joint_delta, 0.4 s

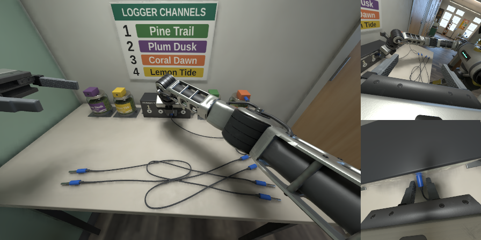R joints 78 -15 -70 38 -135 77 50, 619 81 873, 44 1 -90, 2 -100 0, 28. L joints 21 46 31 110 -52 98 -27, 343 285 1114, 20 -96 -19, -97 -22 11, 110. Torso joints 345. Base. Camera 126 5 1230, 78 5 -63, 6 -100 0

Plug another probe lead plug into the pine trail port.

R503510500526500516512500 B500500500
